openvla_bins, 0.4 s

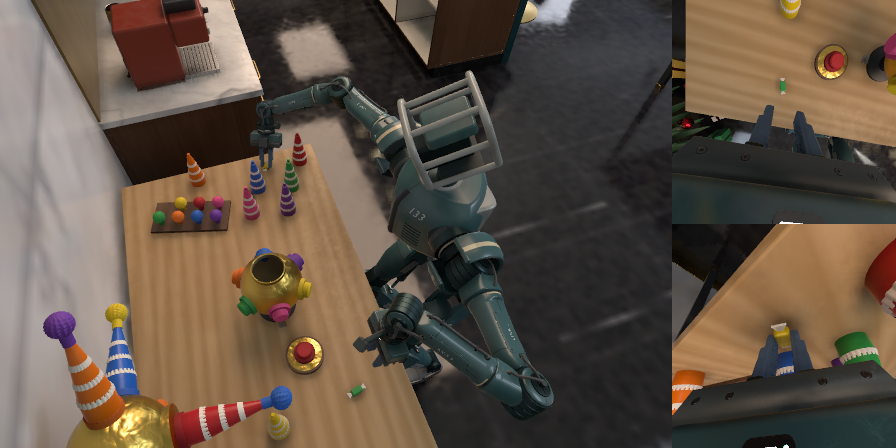R -265 -229 1785, -6 90 43, 99 11 -9, 19. L 91 306 1094, -22 62 75, -30 -78 56, 29. Base. Camera 1334, -1 -59 -81

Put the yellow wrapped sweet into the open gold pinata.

127 90 75 128 128 128 38 128 128 128 128 128 128 68 128 128 128
